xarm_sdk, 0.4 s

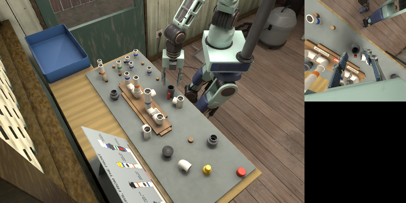R 296 251 124, 0 0 -100, -100 5 0, 58. Base. Camera 362 1001 926, 3 -61 -79, -100 -3 -1
arm.set_servo_cartesian([296.4, 251.2, 124.2, 179.8, -0.1, -92.8])
arm.set_gripper_position(359)
base.move(0.0, 0.0, 0.0)

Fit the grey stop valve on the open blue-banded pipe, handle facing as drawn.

arm.set_servo_cartesian([296.2, 251.1, 90.9, 180.2, 0.2, -92.7])
base.move(-0.1, 0.1, 0.0)
